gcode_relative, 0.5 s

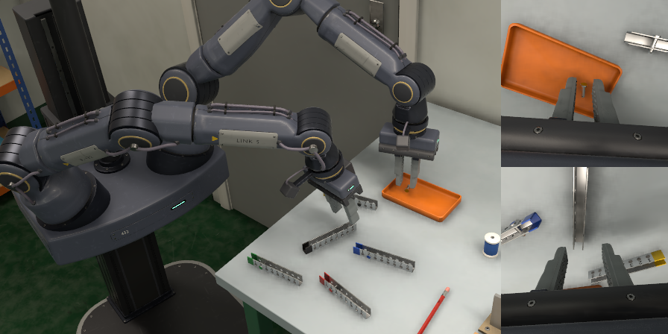R 519 269 50, 5 25 -97, -100 -2 -6, 40. L 528 432 44, 3 -7 -100, -87 -50 1, 18. Camera 1279 -368 945, -69 40 -61, 57 81 -12

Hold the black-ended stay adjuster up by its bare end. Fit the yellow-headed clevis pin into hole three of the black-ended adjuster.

T1 G91 G1 X7.1 Y-2.4 Z-2.8 A0.4 B2.9 C-6.3 S40.5
